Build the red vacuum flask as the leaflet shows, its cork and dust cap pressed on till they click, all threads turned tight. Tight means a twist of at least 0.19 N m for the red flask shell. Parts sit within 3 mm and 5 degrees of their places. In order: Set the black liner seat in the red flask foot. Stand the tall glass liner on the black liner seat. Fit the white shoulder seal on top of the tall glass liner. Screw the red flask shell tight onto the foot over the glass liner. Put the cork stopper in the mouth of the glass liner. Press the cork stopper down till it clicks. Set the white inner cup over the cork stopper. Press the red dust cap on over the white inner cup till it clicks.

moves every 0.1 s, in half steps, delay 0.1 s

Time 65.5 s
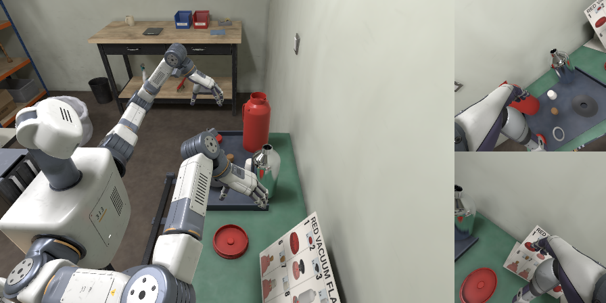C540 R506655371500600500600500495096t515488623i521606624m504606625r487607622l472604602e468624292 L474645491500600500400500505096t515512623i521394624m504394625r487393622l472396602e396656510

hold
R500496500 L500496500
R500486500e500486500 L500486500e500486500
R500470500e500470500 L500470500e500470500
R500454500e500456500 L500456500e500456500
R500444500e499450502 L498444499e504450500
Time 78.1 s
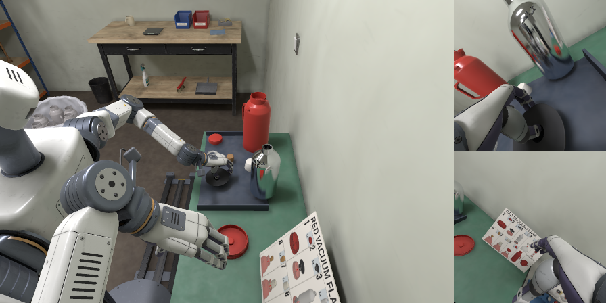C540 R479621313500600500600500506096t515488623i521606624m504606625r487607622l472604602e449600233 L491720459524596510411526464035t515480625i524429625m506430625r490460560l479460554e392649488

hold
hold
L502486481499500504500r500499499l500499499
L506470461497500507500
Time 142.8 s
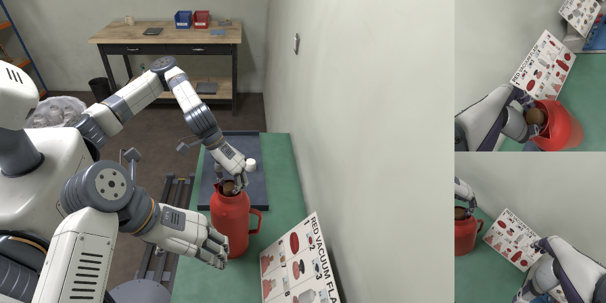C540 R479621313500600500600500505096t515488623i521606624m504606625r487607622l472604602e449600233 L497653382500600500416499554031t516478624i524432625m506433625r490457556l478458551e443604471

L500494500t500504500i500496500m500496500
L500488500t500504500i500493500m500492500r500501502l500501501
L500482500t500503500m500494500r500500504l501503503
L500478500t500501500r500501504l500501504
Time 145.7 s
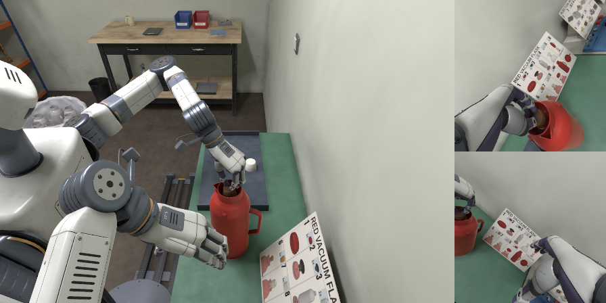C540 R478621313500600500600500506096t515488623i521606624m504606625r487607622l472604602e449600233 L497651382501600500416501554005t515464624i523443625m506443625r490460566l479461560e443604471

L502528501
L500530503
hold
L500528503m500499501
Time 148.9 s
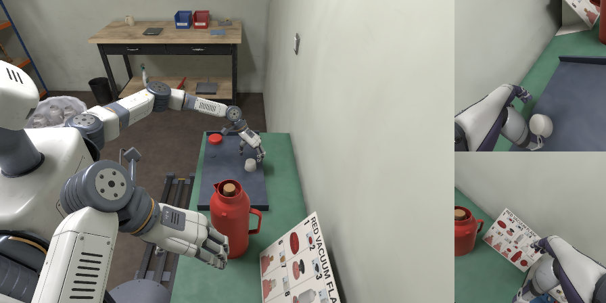C540 R479621313500600500600500505096t515488623i521606624m504606625r487607622l472604602e449600233 L522710478500600500413500550078t515500624i524407625m506406625r490460566l479461560e426633483

L503508512
hold
hold
hold
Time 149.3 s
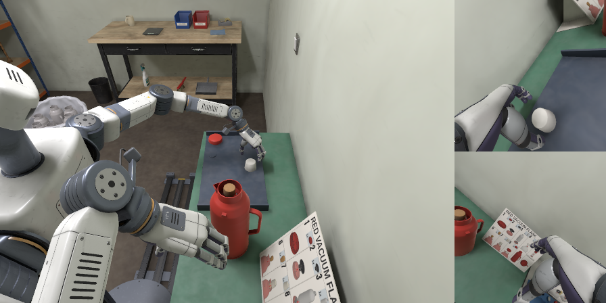C540 R479621313500600500600500506096t515488623i521606624m504606625r487607622l472604602e449600233 L523712481500600500413500550078t515500624i524407625m506406625r490460566l479461560e428636482

L501504498t500494500i500506500m500505500
L501508498
L501518498t500494500i500506500m500505500
L500526500t500495500i500506500m500505500
L500532500t500495500i500506500m500505500
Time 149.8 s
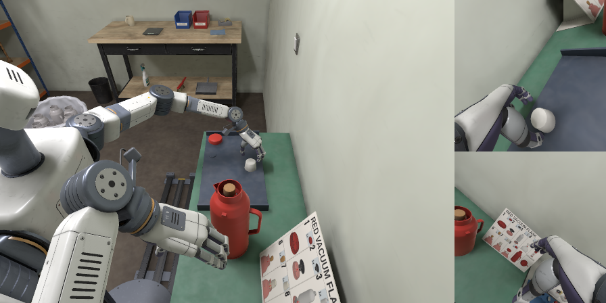C540 R479621313500600500600500506096t515488623i521606624m504606625r487607622l472604602e449600233 L523713481500600500413500550067t515494624i524413625m506411625r490460566l479461560e429637481

L499530502t500495500i500505500m500505500
L500524500t500495500i500505500m500505500
L500520500t500496500i500505500m500505500
Lt500496500i500505500m500505500
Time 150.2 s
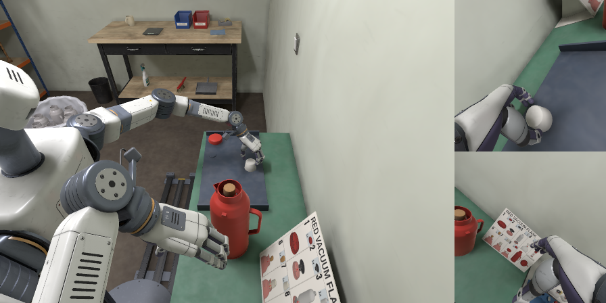C540 R479621313500600500600500506096t515488623i521606624m504606625r487607622l472604602e449600233 L523719481500600500413500550054t515488624i524420625m506418625r490460566l479461560e430640480

Lt500496500i500505500m500505500
Lt500496500i500505500m500505500
L500500500t500501500i500499500m500505500
Li500499500m500505500
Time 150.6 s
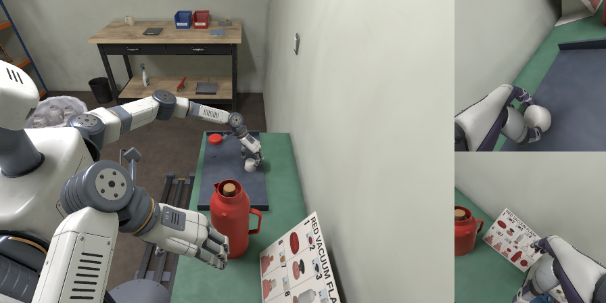C540 R479621313500600500600500506096t515488623i521606624m504606625r487607622l472604602e449600233 L523721481500600500413500550045t515485624i524425625m506424625r490460566l479461560e430641480

Lt500498500i500501500m500501500
Lt501492499i500504499m500501499l500500499
Lt501487498i499506499m500503498r500500497l500500497
Lt501487498i499506499m500505498l501500497
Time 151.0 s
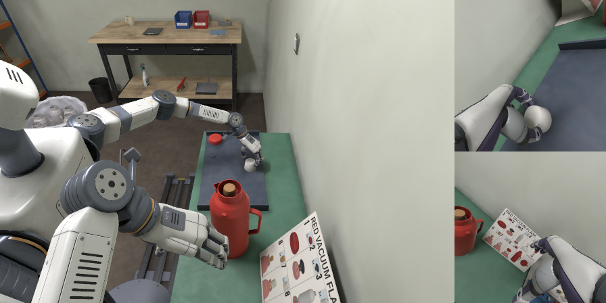C540 R479621313500600500600500506096t515488623i521606624m504606625r487607622l472604602e449600233 L523720481500600500413500550044t515485624i524425625m506426626r490460566l479461559e430641480

Lt500488499m500506499r500500497
Lt500489499i500507499r500500497l501499497
L500486497
L498462493r500500497l500500498
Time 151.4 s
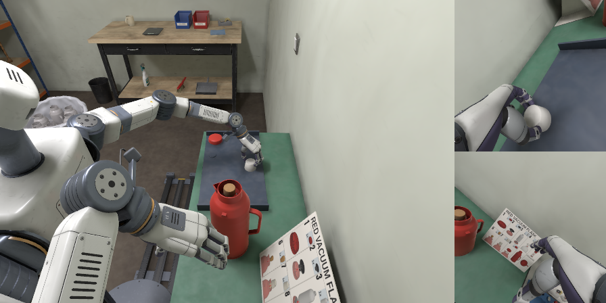C540 R479621313500600500600500506096t515488623i521606624m504606625r487607622l472604602e449600233 L523721481500600500413500550042t515483624i524426625m506426625r490460562l479461556e430641480

L493438479r500499497l500500498e478456521
L485426455
L478420434
L476418424r499499498l500499499
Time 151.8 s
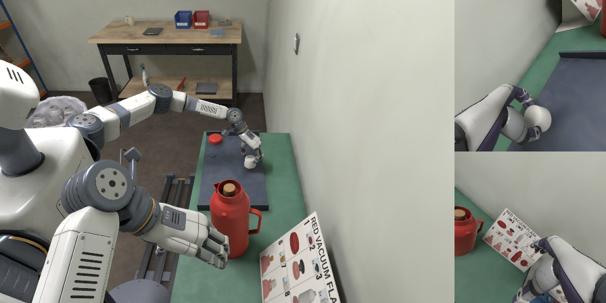C540 R479621313500600500600500506096t515488623i521606624m504606625r487607622l472604602e449600233 L522711477500600500413500550042t515483624i524426625m506426625r490459558l479460553e426634483

L478414421
L481414421
L481414421r500499499l500499499
L483414422e488468506
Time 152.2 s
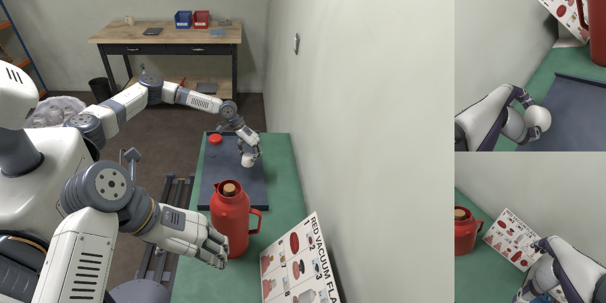C540 R479621313500600500600500506096t515488623i521606624m504606625r487607622l472604602e449600233 L517694462500600500413500550042t515483624i524426625m506426625r490458557l478459552e419626487

Re498498499 L484414421e496468502
L485416419
L485416419
L485414419
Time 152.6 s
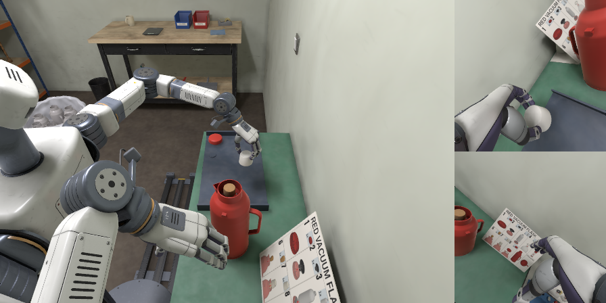C540 R479621313500600500600500505096t515488623i521606624m504606625r487607622l472604602e449600232 L514678446500600500413500550042t515483624i524426625m506426625r490458556l478458551e418620488

L485418419
L485420416
L485420416500502500500e531466484
L485422413e532462482
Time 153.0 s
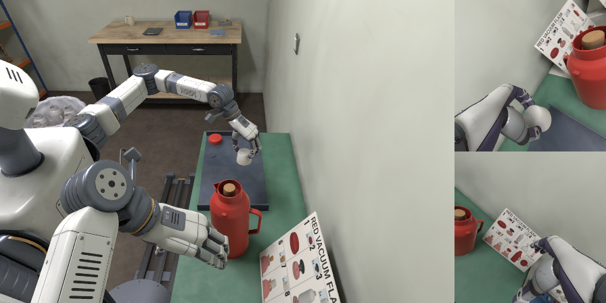C540 R479621313500600500600500505096t515488623i521606624m504606625r487607622l472604602e449599232 L511661430500600500413500550042t515483624i524426625m506426625r490458556l478458551e421615486

L484426411e535460479
L483430407
L478436403
L476446399
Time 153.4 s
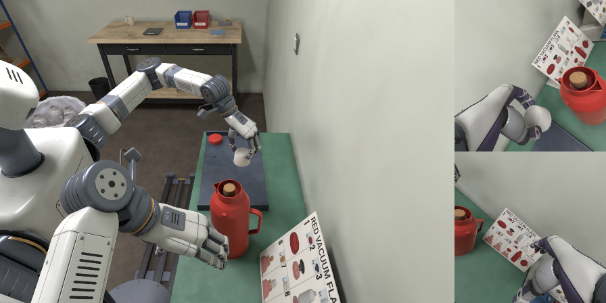C540 R479621313500600500600500505096t515488623i521606624m504606625r487607622l472604602e449600232 L508646413500600500414500550042t515483624i524426625m506426625r490458556l478458551e428608482

L471462395
L465480393e548460456
L464500404
L468514425
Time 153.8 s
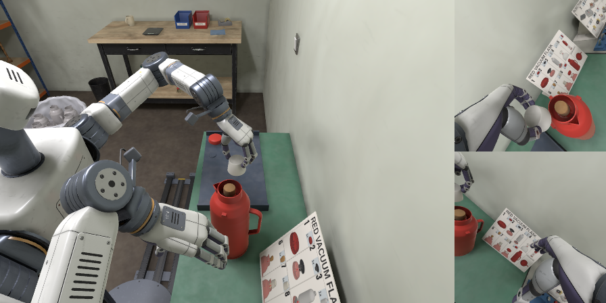C540 R479621313500600500600500505096t515488623i521606624m504606625r487607622l472604602e449600233 L502638393500600501414500550042t515483624i524426625m506426625r490458556l478458551e437601475

L476518453499502502500
L489512478
hold
hold
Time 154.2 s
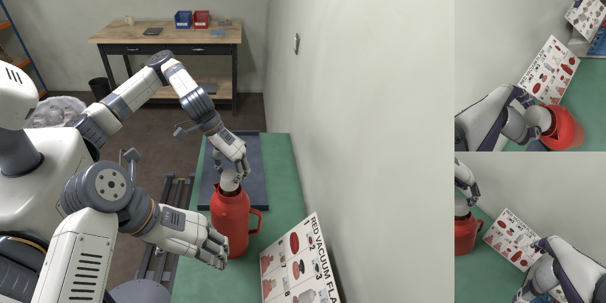C540 R479621313500600500600500506096t515488623i521606624m504606625r487607622l472604602e449599232 L497641382500600500414500551042t515483624i524426625m506426625r490458556l478458551e442598470

hold
L502518501
L502538501
L502548501
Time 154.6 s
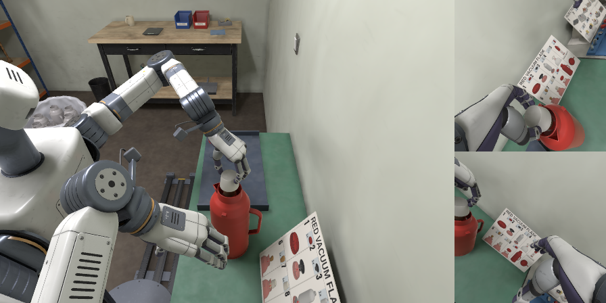C540 R479621313500600500600500506096t515488623i521606624m504606625r487607622l472604602e449599232 L498642382500600500414500551042t515483624i524426625m506426625r490458556l478458551e442599470

L502544501
L500534500
L499526502
L500516500
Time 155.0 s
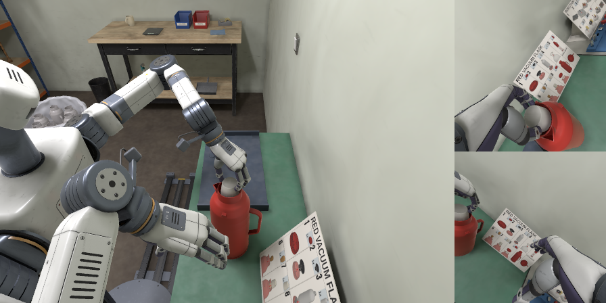C540 R479621313500600500600500505096t515488623i521606624m504606625r487607622l472604602e449600232 L498650382500600500414500551042t515483624i524426625m506426625r490458556l478458551e443603471

hold
hold
hold
Lt501491499i499504500m500504499
